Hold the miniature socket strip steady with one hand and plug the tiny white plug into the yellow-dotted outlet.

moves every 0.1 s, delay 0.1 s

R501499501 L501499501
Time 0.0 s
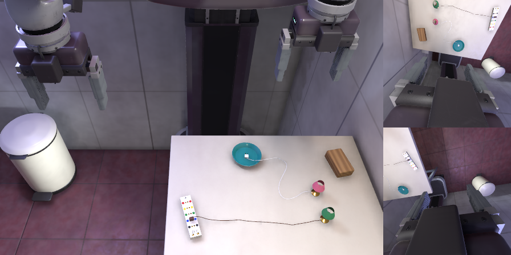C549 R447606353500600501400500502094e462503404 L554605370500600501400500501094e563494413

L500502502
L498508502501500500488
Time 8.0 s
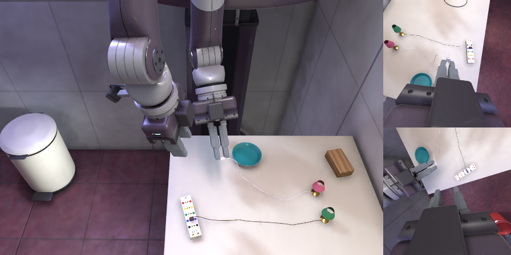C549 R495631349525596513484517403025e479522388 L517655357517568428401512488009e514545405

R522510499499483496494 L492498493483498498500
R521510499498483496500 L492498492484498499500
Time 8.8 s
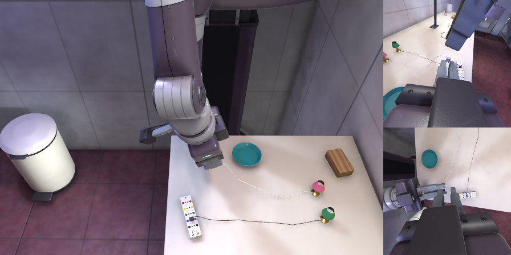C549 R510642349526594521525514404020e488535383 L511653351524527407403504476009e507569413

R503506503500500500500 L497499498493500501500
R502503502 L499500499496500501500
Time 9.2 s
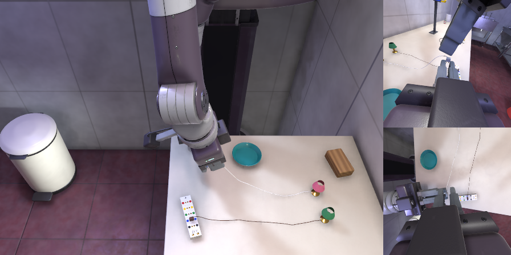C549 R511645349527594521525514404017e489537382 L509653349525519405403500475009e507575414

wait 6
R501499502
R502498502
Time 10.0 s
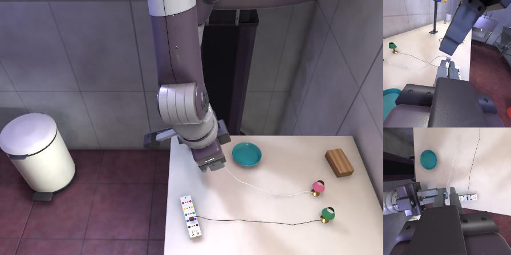C549 R511645349527594521525514404017e489537382 L509653350525519405403500475009e507575414

hold
R501499501
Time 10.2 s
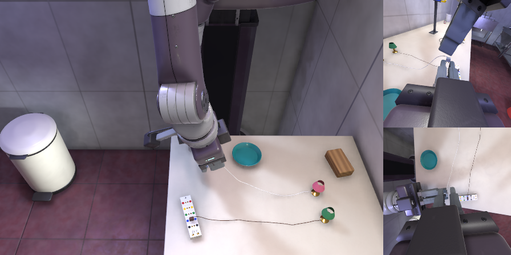C549 R511645349527594521525514404017e489537382 L509653350525519405403500475009e507575414

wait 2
R500500502
R499502502
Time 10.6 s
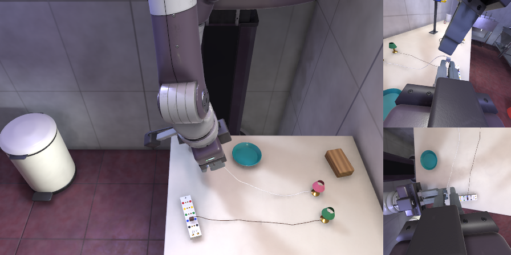C549 R511644349527594521525514404017e489537382 L509653349525519405403500475009e507575414

R499505502
R498507503
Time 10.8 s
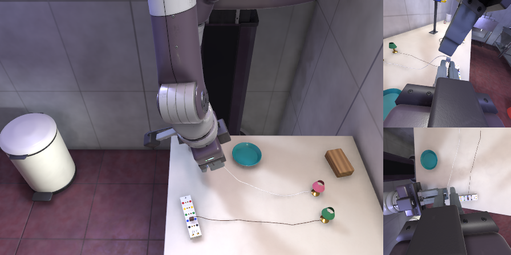C549 R511645350527594521525514404017e489537382 L509653350525519405403500475009e507575414

R499507503
R500506503
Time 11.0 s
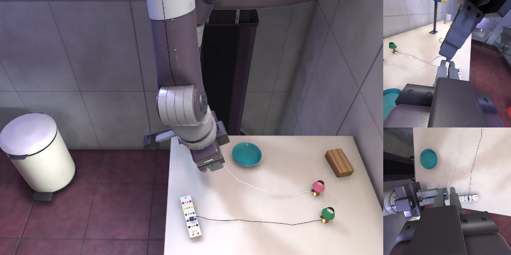C549 R510647350527594521525514404017e488539382 L509653350525519405403500475009e507575414

R501504502
R502502502
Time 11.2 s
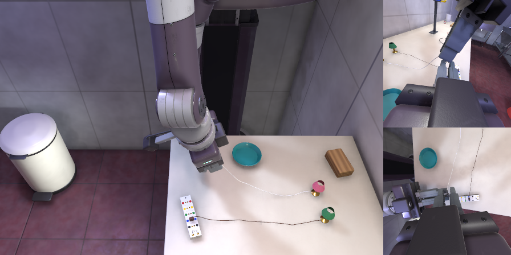C549 R510648350527594521525514404017e488540382 L509653349525519405403500475009e507575414

R502501502
hold
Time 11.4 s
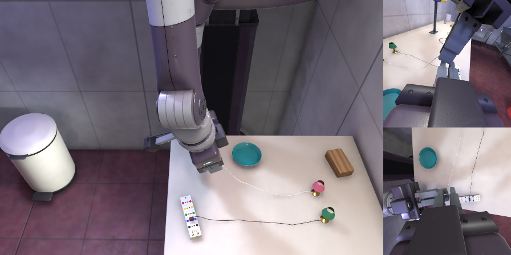C549 R510649351527594521525514404017e488540382 L509653350525519405403500475009e507575414

hold
R501499501500500500483
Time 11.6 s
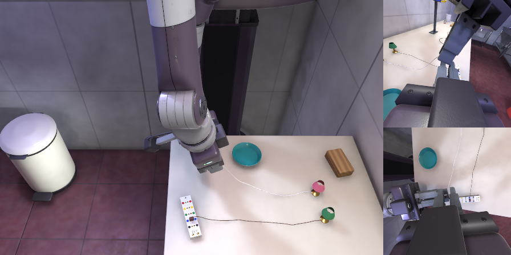C549 R511649351527594521525514404017e489540382 L509653350525519405403500475009e507575414

hold
hold
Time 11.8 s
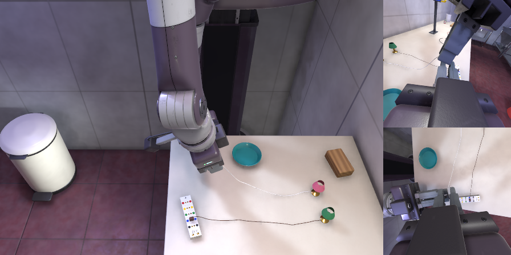C549 R511649351527594521525514404015e489540382 L509653350525519405403500475009e507575414

hold
hold
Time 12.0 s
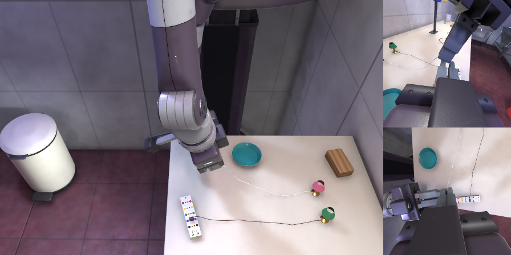C549 R511649351527594521525514404005e489540382 L509653350525519405403500475009e507575414

hold
L501499501500500500521
hold
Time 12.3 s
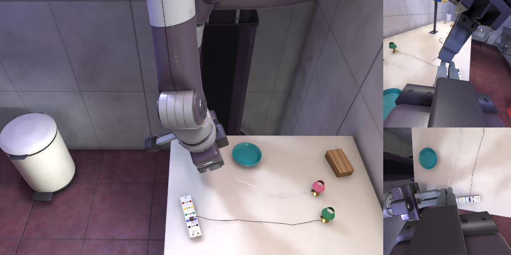C549 R511649351527594521525514404005e489540382 L509653350525519405403500475009e507575414

hold
hold
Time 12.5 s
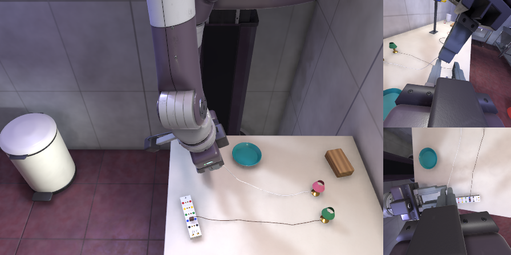C549 R511649351527594521525514404005e489540382 L510653350525519405403500475030e507575414

hold
L500500503
R500499500 L499501506500500500512
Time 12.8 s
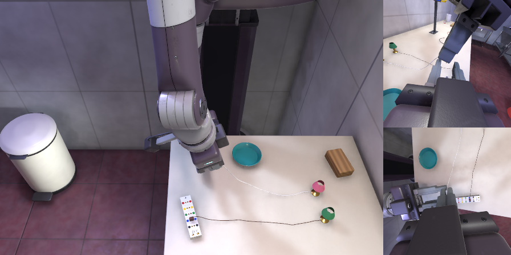C549 R511649351527594521525514404005e489540382 L510653350525519405403500475030e507575414

R499500499499500500500 L496503507502500501500
R498503498498500500500 L493507507505500502500
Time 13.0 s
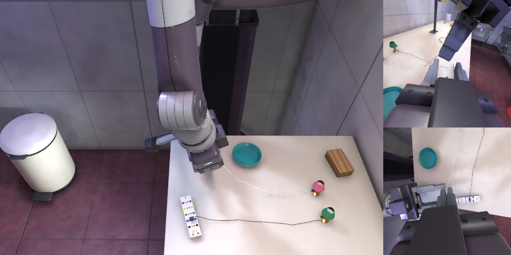C549 R510649351527594521525514404005e488540382 L509654351525520405403500475042e506575415

R495507495497500500500 L490510504509500503500
R493511492497500499500 L488513500513500503500
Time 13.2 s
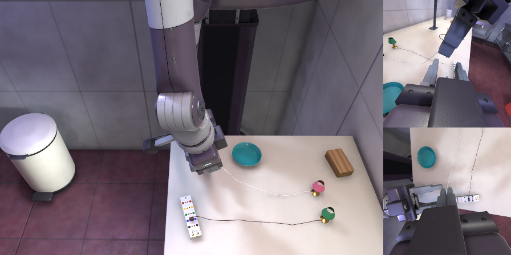C549 R510651350527594519525512404005e488541381 L507656352524525406403500475042e506575416

R490514489496500499500 L486514495516500504500
R488517487494500499500 L485515493518501504500
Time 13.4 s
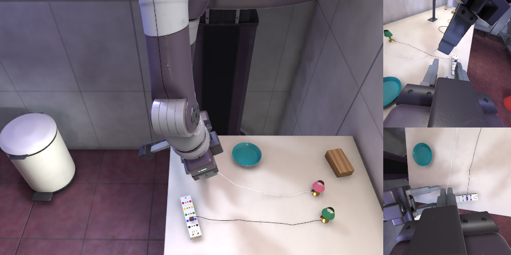C549 R508654348528594517525510404005e487543381 L504659352524535409403500475042e505573415

R488518487494500499500 L486516493518501504500
R490517488495501499500 L487515493516501505500
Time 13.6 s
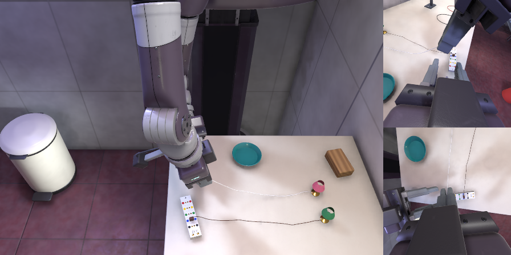C549 R505658344529595513525506403005e485547380 L501663350522548415403501475042e506571413

R492516490495501499500 L489514494513501504500
R494515493 L492514494510500503500
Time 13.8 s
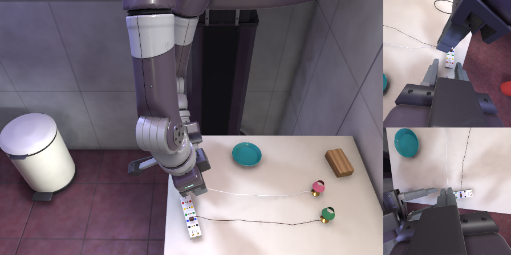C549 R502662342530595510525503403005e483551379 L498667348520558421403500475042e507569410

R497512497498500500500 L497513495506500502500
R499510500 L500510496
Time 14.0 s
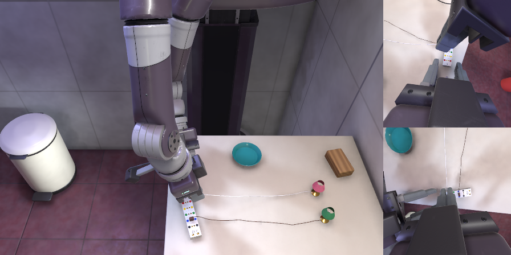C549 R501665340530595508525501403005e482554378 L496670346519563425403500475042e508570409

R501507501 L501506498
R501503500 L501503499
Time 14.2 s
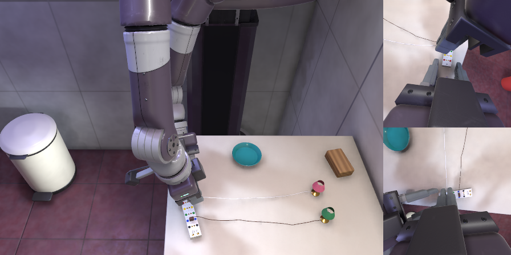C549 R501668340530595508525500403005e481557378 L496672345519564426403500475042e508572408

L501501500
hold
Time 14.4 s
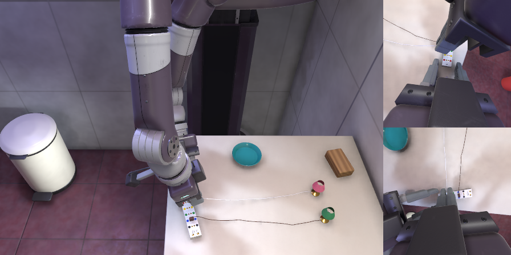C549 R501668340530595508525500403005e481558378 L496673345519564426403500475042e509574408

hold
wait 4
R501501502 L501500500500500500497
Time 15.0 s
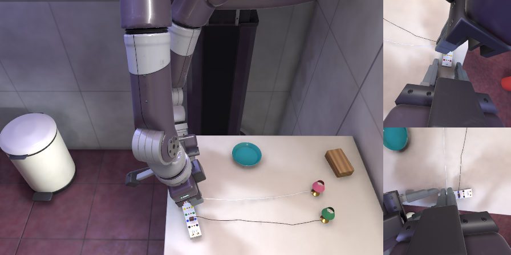C549 R501668340530595508525500403005e481558378 L496673345519564425403500476042e509574408

R501503502 L501501499
R501505501 L502503498500500500495
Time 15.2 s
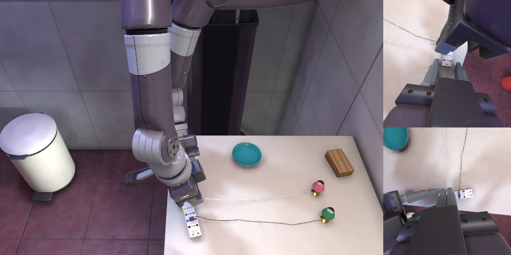C549 R501669340530595508525500403005e481558378 L496673345519564426403500475039e509574408

R500505500 L502504498500500500495
R500504500 L501503499
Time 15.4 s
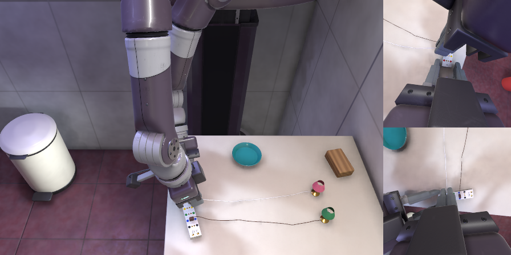C549 R501670340530595508525500403005e481559378 L496674344519564426403500475034e509575407

R501503501 L501502500
R501502502
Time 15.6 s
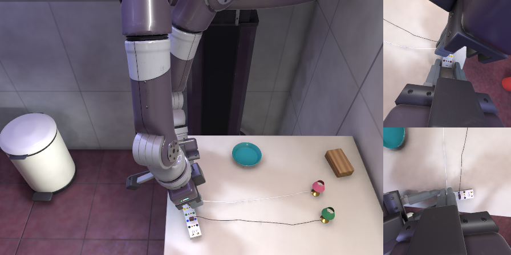C549 R501671340530595508525500403005e481561378 L496675344519564426403500475034e510576407

hold
R501499501500501500500
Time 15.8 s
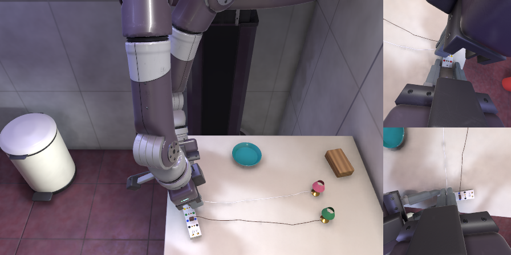C549 R501672340530595508525500403005e481561378 L496676344519564426403500475034e510577407

L501499500500500500466
hold
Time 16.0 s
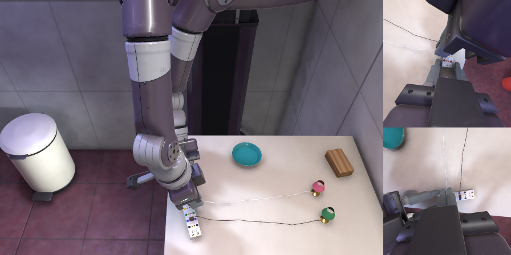C549 R501672340530595508524500403005e481561378 L496676344519564426403500475029e510577407

L501499501
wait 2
L502499501
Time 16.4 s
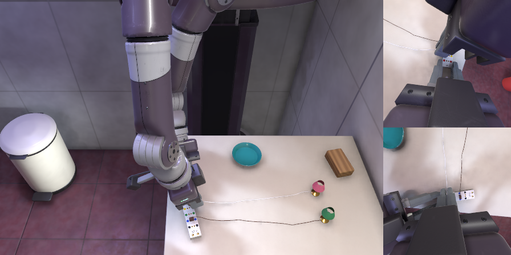C549 R501672340530595508524500403005e481561378 L496676344519564426403500475024e510577407

L503499501
L505499502
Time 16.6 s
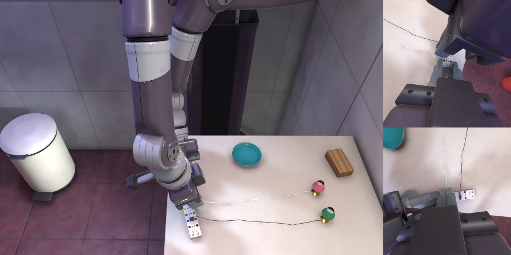C549 R501672340530595508524500403005e481561378 L497676344519564426403500475024e510577407

L505499502
L504499502
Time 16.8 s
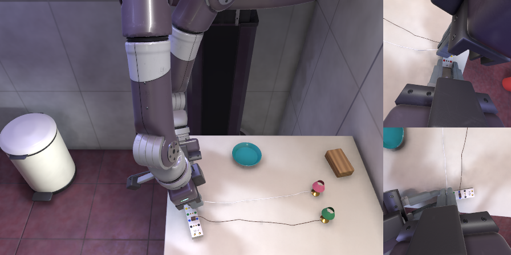C549 R501672340530595508524500403005e481561378 L498676344519564426403500476024e510576407

L504499502
hold
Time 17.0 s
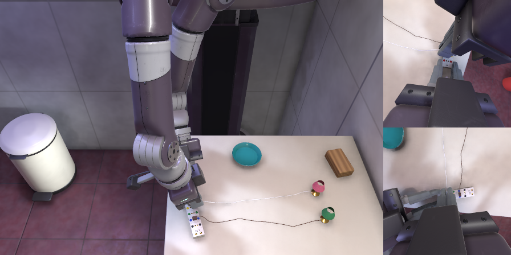C549 R501672340530595508524500403005e481561378 L498676344519564426403500475024e510576407

hold
hold
hold
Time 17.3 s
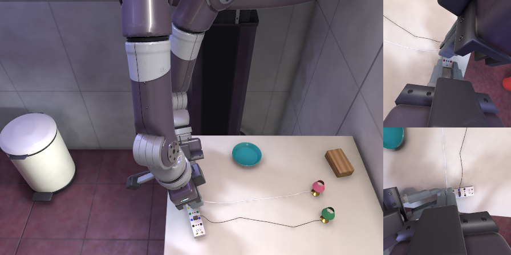C549 R501672340530595508524500403005e481561378 L498676344519564426403500475024e510576407

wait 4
R500500501
R500501501
R501501501
